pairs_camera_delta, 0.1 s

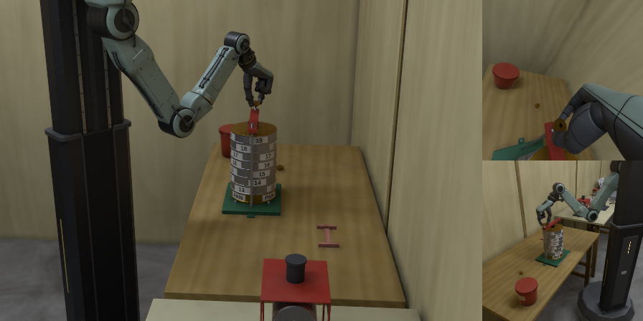R 55 -218 2403, -1 94 35, 69 -25 68, 13, tips 20 33 149, 20 77 150, 9 54 76, -14 51 67. Base. Camera 985, 0 -94 -35

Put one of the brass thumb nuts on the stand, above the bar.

position x=-1 y=+1 z=+1 grip=-13 thumb thumb_x=+1 thumb_y=+14 thumb_z=-4 index index_x=+2 index_y=-14 index_z=-4 middle middle_x=+0 middle_y=+0 middle_z=+0 ring ring_x=+0 ring_y=+0 ring_z=+0 | base forward=+0 left=+0 turn_left=+0.0
